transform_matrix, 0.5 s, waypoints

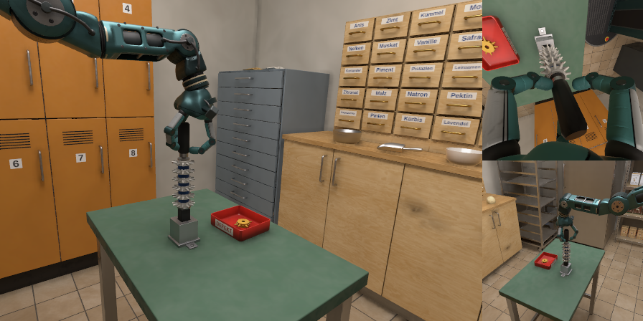R 635 20 243, -25 16 -96, -79 54 29, 34, tips 0 -25 136, 22 13 136, -22 13 136. Base. Camera 325 -635 391, 59 78 -23, 80 -60 4
matrix: -0.564 -0.788 -0.246 0.635 -0.826 0.540 0.161 0.020 0.006 0.294 -0.956 0.243; gripper: 0.034; thumb: 0.000 -0.025 0.136; index: 0.022 0.013 0.136; middle: -0.022 0.013 0.136
base: 0.000 0.000 0.000

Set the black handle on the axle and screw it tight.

matrix: -0.420 -0.867 -0.269 0.634 -0.908 0.403 0.118 0.019 0.006 0.294 -0.956 0.242; gripper: 0.010; thumb: 0.000 -0.009 0.126; index: -0.001 0.000 0.120; middle: 0.000 0.000 0.120
